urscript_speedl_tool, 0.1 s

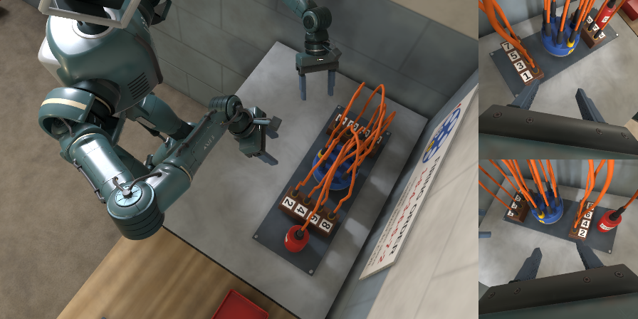R 113 925 468, 58 81 -4, -5 -1 -100, 67. L 256 977 675, 12 81 -57, -98 0 -21, 72. Base. Camera 1139, 3 90 42, 100 -3 0

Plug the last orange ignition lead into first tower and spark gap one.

speedl(in_tool([-0.023, 0.019, -0.033, 0.03, 0.02, 0.00]), a=5) # right
rq_move(7) # right
speedl(in_tool([0.020, 0.039, 0.002, 0.00, 0.00, 0.00]), a=5) # left
rq_move(0) # left
set_base([0.000, 0.000, 0.00])
